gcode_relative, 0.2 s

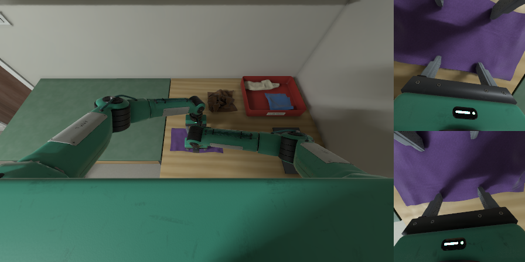R 468 2 18, 14 -1 -99, -2 -100 0, 85. L 578 5 18, -13 1 -99, 0 100 1, 85. Base. Head 0 60. Camera 123 0 815, 50 0 -87, 0 -100 0

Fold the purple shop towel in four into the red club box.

T1 G91 G1 X0.9 Y-0.1 Z-1.8
T2 G91 G1 X0.1 Y-0.2 Z-2.0
